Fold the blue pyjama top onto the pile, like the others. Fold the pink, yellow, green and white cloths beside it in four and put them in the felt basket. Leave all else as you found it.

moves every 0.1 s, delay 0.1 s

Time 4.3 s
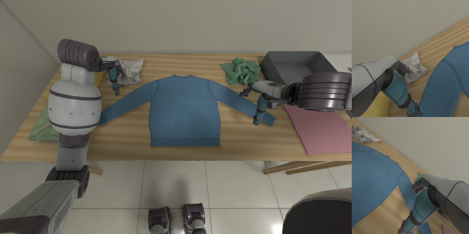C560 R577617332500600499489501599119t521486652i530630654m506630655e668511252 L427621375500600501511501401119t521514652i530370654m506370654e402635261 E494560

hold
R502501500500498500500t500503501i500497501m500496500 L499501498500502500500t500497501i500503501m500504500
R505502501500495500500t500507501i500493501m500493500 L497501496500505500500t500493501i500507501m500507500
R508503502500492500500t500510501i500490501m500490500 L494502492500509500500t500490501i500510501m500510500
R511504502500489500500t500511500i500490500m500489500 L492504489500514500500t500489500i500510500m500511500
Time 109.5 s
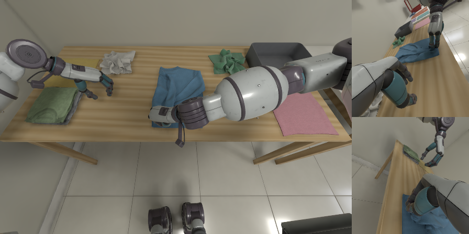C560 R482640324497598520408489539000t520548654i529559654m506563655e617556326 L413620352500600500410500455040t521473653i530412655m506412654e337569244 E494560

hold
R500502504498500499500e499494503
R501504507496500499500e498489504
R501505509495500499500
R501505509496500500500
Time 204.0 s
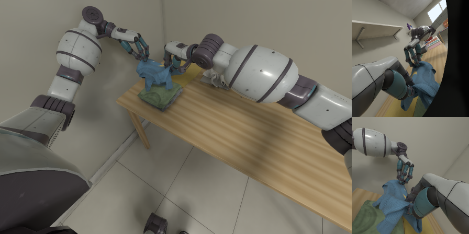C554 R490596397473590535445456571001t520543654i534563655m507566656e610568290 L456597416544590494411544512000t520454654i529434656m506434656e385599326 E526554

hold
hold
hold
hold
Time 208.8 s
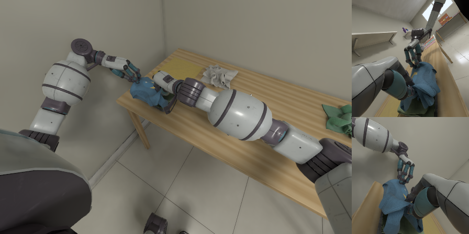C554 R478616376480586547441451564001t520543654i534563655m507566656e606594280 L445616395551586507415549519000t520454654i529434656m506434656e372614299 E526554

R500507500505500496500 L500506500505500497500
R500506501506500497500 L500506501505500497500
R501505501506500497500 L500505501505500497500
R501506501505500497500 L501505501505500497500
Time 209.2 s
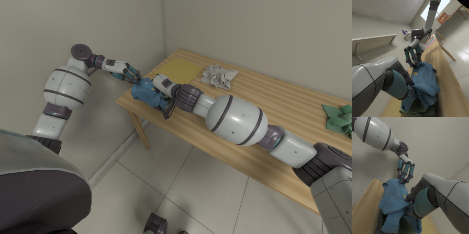C554 R478619377484583554438449560001t520543654i534563655m507566656e605598278 L445619395554583513417551522000t520454654i529434656m506434656e373618295 E526554

R502505502505500497500 L502505502506500497500
R503505505506500497500e499503497 L503505505506500497500
R504504507506500497500e500502498 L504504507505500497500
R506504509505500497500e500503498 L505503509505500497500
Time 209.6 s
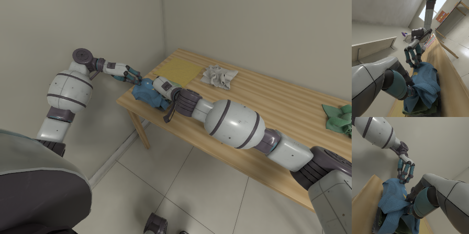C554 R480621379487579560436447556001t520543654i534563655m507566656e604601276 L446621397558579520419553527000t520454654i529434656m506435656e376621293 E526554

R507505510505500497500 L506504510505500497500
R507503511506500497500 L507504511506500497500
R507504511505500497500 L508505512505500497500
R508506512504500498500 L508506513504500498500
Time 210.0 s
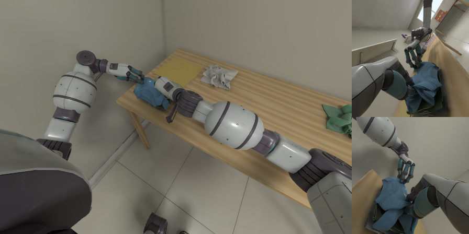C554 R482622383491575566434446552001t520543654i534563655m507566656e604602275 L449622402562574526422554531000t520454654i529434656m506435656e380623295 E526554

R508507513 L508506513
R509509514 L508509513
R508509515 L508509514
R508509513499500500500 L507510513499500501500
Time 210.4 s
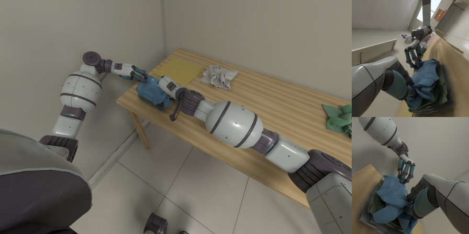C554 R486625389492573568433445550001t520543654i534563655m507566656e604603275 L452625408563573528423554532000t520454654i529434656m506435656e384624299 E526554

R507508511498500501500 L506508511
R506507508497500502500 L504506509497499502500
R505506506496500502500 L503505507495499503500
R505505506495500502500e504488507 L502504506495499503500
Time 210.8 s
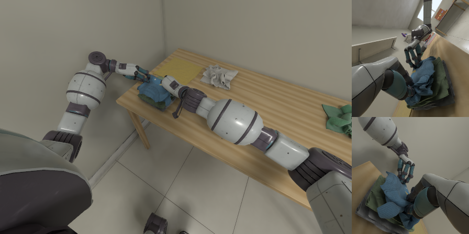C554 R488628393490575565434446552001t520543654i534563655m507566656e604602276 L454628412561575525421554530000t520454654i529434656m506435656e387623303 E526554

R504505506495500503500e504487507 L503505506495500503500
R504506505494500503500e504489505 L502505506495500503500
R505506505494500503500e503490505 L502504505495500503500
R505506505494500503500 L502504504495500504500
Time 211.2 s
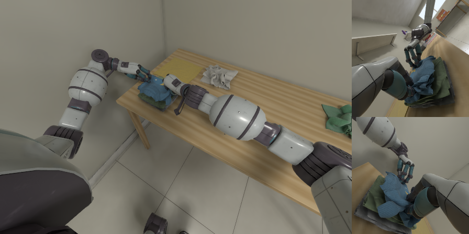C554 R489629395487579559436447556001t520543654i534563655m507566656e605597279 L455630414558579519419553526000t520454654i529434656m506435656e388620308 E526554

R504506505495500502500 L501504504495500504500
R503507504496500502500 L501504504496500503500
R503507503496500501500 L501504503497499502500
hold
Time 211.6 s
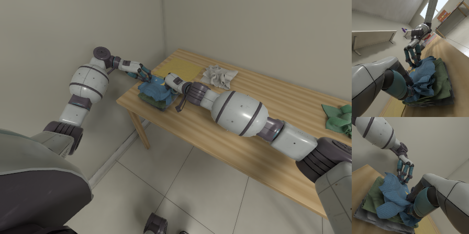C554 R490630395483582554439448560001t520543654i534563655m507566656e606594281 L456630415554583514417551523000t520454654i529434656m506435656e388618311 E526554

hold
hold
hold
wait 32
R501505501501500499500 L500502501501500499500
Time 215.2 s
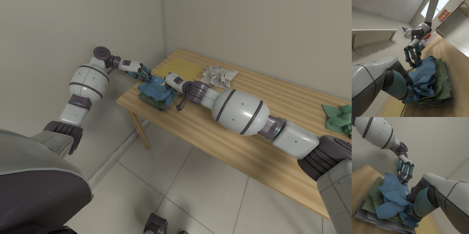C554 R490630395483583553438449560001t520543654i534563655m507566656e606592282 L456630415554583513417551522000t520454654i529434656m506435656e388618311 E526554

R500503499502500498500 L499500499502500499500
R499501497503500497500 L498498497504500498500
R498498496505500497500 L498495495505500497500
R497496495506500497500 L497494494505500497500
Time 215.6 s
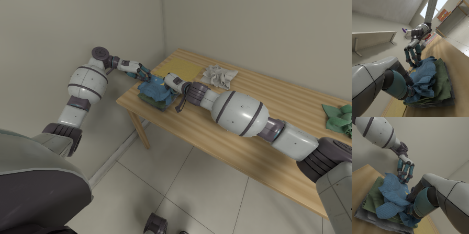C554 R489629394485581556437448558001t520543654i534563655m507566656e606593280 L455629413556581517418552524000t520454654i529434656m506435656e387619309 E526554

R496494494505500496500 L497492493505500497500e494502491
R496492494505500496500 L497491494506500497500e494502491
R495491493506500497500 L497492494506500497500
R496492493506500497500 L497492493505500497500
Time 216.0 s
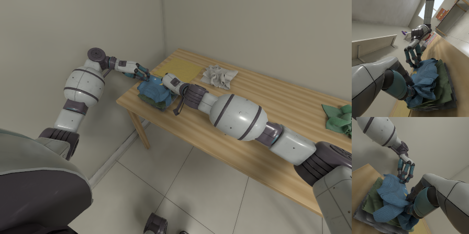C554 R488625392489577562435447554001t520543654i534563655m507566656e606596278 L454625411559577523420553528000t520454654i529434656m506435656e385620305 E526554

R496490494506500497500 L497490493505501497500
R497489494505500496500 L497490494505501496500
R496490494505500496500 L497490494505500496500
R496489494506500497500 L496490494505500497500
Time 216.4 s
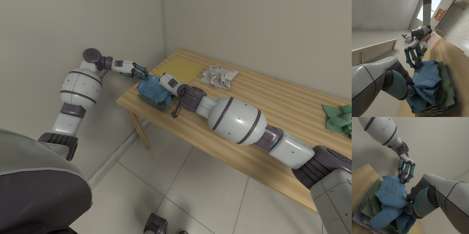C554 R487621390492573568432446550001t520543654i534563655m507566656e605599277 L453621408563572528423554533000t520454654i529434656m506435656e384622301 E526554

R496489494506500497500e499503499 L497489494506500497500
R496488494505500497500 L497488494505500497500
R496489494505500497500 L497489494505500497500
R497491495504500498500 L496490496504500497500
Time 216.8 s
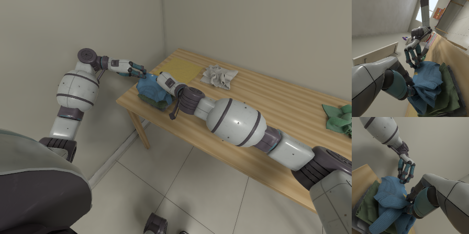C554 R485616387495567574430445545001t520543654i534563655m507566656e605600276 L452616406566567534425555537000t520454654i529434656m506435656e384624297 E526554

R498493496503500498500 L498494497503501498500
L499496498
hold
hold
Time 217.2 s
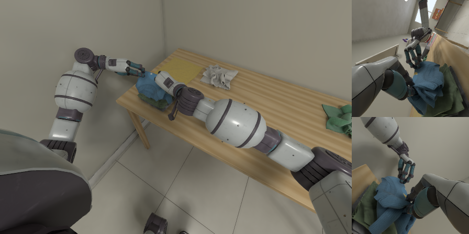C554 R485613386497564576429445544001t520543654i534563655m507566656e605601276 L451613405567564536426555539000t520454654i529434656m506435656e384625296 E526554

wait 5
R500496500499500501500 L500497500499500500500
R499492499498500501500 L500493500498500501500
R499488499496500502500 L499488500496500502500
R499486498495500503500 L499486499495500503500
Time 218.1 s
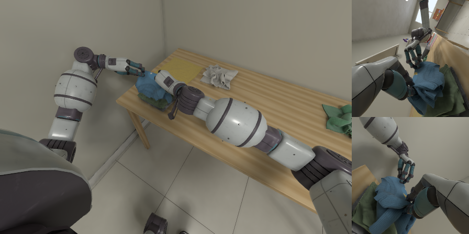C554 R485612386496566575429445544001t520543654i534563655m507566656e605599276 L451612405567565535426555538000t520454654i529434656m506435656e383625296 E526554

R499485498495500503500 L498486497494500503500
R498487497494500503500e505483508 L498487496494500503500
R497488496494500504500e504483508 L498488495494500503500
R497490494494500504500e503487506 L497490495494500504500
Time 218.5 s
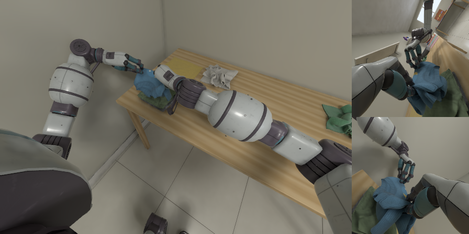C554 R484606385493571570432446549001t520543654i534563655m507566656e606594280 L450606403564571530423555534000t520454654i529434656m506435656e380620299 E526554

R497493494494500503500e502491504 L496493495494500504500
R496494494494499503500 L496495494494500503500
R495496493494499503500 L495497493495500503500
R495498491494500503500 L495499491495500503500
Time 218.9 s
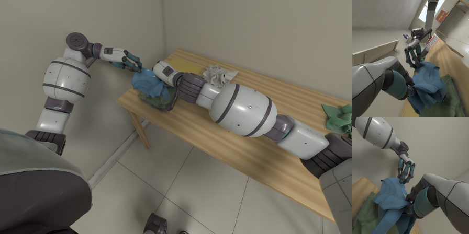C554 R482603382489577563434447553001t520543654i534563655m507566656e607589282 L448603401560577523420553529000t520454654i529434656m506435656e376616300 E526554

R493499489494500503500 L493499488494500503500
R492499486494500504500 L492499486494500503500
R491499484495500504500 L491499485494500503500
R491499484495500503500 L491499484494501503500
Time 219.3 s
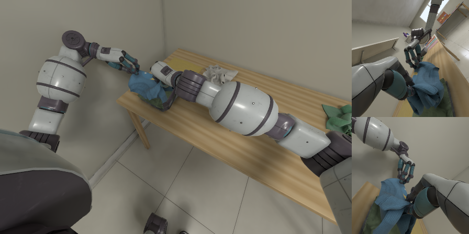C554 R479603377485581556437448558001t520543654i534563655m507566656e607589282 L446603396556581517418552524000t520454654i529434656m506435656e372614298 E526554

R491499486494500503500 L491499485494501503500
R492500488494500503500e499498503 L492500488494500503500
R494503490495500503500 L494502491495500503500
R496506492495500503500 L496506492495500503500
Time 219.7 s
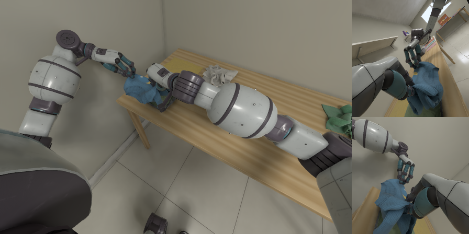C554 R475603371481585550440450562001t520543654i534563655m507566656e606590283 L442603389552585510416550520000t520454654i529434656m506435655e367612295 E526554

R497512494496500502500 L497512494496500502500
R498519495496500502500 L497518495496500502500
R498522496497500502500 L498521496496500502500
R499520498497500502500 L498521498497500502500
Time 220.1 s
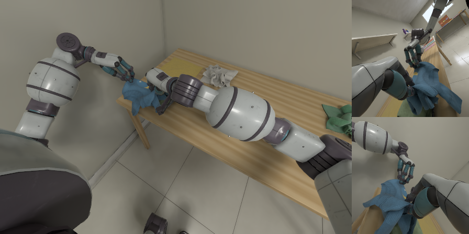C554 R474608367478587544441452565001t520543654i534563655m507566656e605593281 L440608386549587504414548517000t520454654i529434656m506435655e366612293 E526554

R500520499e500507495 L499520499498500502500
R500520500498500501500 L500520500498500502500
R499519499498500501500 L500519499
R499518498498500501500 L499517498498500501500e498501496
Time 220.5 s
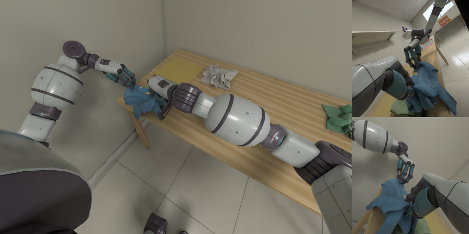C554 R473617367477588541442453567001t520543654i534563655m507566656e605597278 L440617385547588501413546515000t520454654i529434656m506435655e366613291 E526554

R497516494498500501500 L496515495498500501500
R495514490498500501500 L494514491498500501500
R493513488498500501500 L493514488498500501500
R492513487498500501500 L492512487498500502500
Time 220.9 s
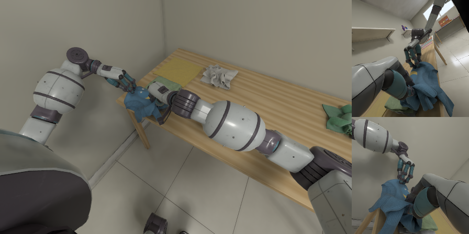C554 R472624364475589538443455569001t520543654i534563655m507566656e604601276 L438624383546589498412546514000t520454654i529434656m506435655e365614288 E526554

R492512487498500501500 L492511487498500502500
R493511487498500501500 L493511487498500501500
R494508490498500501500 L494509490498500501500
R495506492e499503497 L495505493498501501500
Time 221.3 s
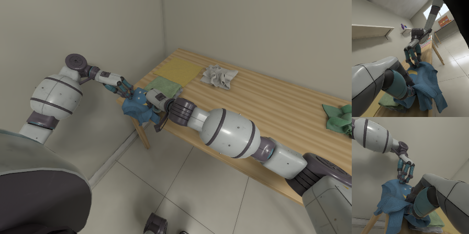C554 R469629359474590536444456570001t520543654i534563655m507566656e602607273 L435629377544590496411544513000t520454654i529434656m506435655e363615283 E526554

R497503496499500501500 L497502496
hold
hold
hold
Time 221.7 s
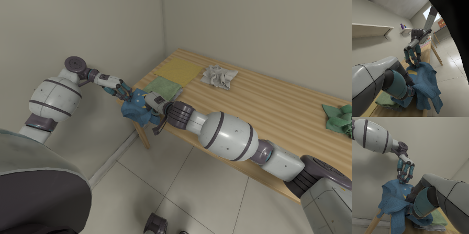C554 R467631357473590534445456571001t520543654i534563655m507566656e601608272 L433631375544590494411544513000t520454654i529434656m506435655e363615281 E526554

L500500500
hold
hold
hold
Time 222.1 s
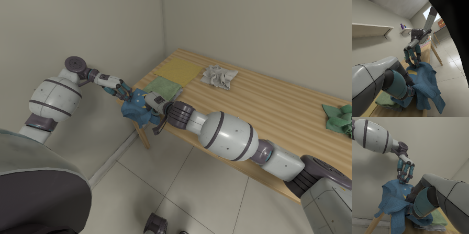C554 R467631357473590534445456571001t520543654i534563655m507566656e601608272 L434631375543590494411544513000t520454654i529434656m506435655e363615281 E526554

hold
hold
hold
hold
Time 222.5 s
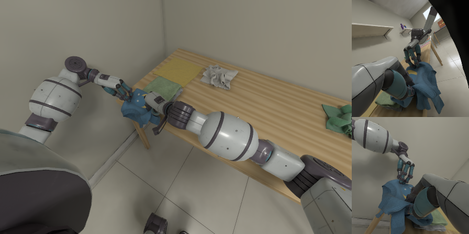C554 R467631357473590534445456571001t520543654i534563655m507566656e601608272 L434631375543590494411544513000t520454654i529434656m506435655e363615281 E526554

hold
hold
hold
hold
